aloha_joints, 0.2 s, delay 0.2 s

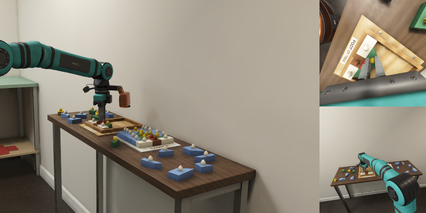R joints -35 15 88 0 76 65, 672 434 44, 1 1 -100, 50 87 1, 14. Camera 312 -1240 437, 35 92 -19, 93 -36 3
[-0.618, 0.265, 1.534, -0.001, 1.329, 1.141, 0.12]

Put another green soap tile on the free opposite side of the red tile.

[-0.619, 0.264, 1.532, -0.001, 1.334, 1.142, 0.26]
